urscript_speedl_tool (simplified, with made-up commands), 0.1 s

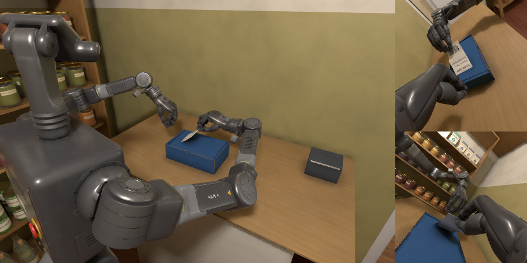R 16 457 843, -67 65 37, -56 -76 32, 0, tips 15 43 123, 21 51 126, 5 53 125, -12 47 120, -27 50 110. L -134 479 915, 0 100 0, -95 0 32, 0, tips 14 -39 124, 21 -48 125, 4 -50 125, -12 -51 122, -28 -53 109. Base. Camera 1469, 0 49 87, 100 -1 0

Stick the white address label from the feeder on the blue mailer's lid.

right: speedl(in_tool([-0.004, -0.084, 0.006, 0.00, 0.00, 0.00]), a=5)
right: rq_move(255)
right: set_thumb([0.000, 0.000, 0.000])
right: set_index([0.000, 0.000, 0.000])
right: set_middle([0.000, 0.000, 0.000])
right: set_ring([0.000, 0.000, 0.000])
right: set_little([0.000, 0.000, 0.000])
left: speedl(in_tool([0.010, -0.100, 0.020, 0.00, 0.00, 0.00]), a=5)
left: rq_move(255)
left: set_thumb([0.000, 0.000, 0.000])
left: set_index([0.000, 0.000, 0.000])
left: set_middle([0.000, 0.000, 0.000])
left: set_ring([0.000, 0.000, 0.000])
left: set_little([0.000, 0.000, 0.000])
set_base([0.000, 0.000, 0.00])
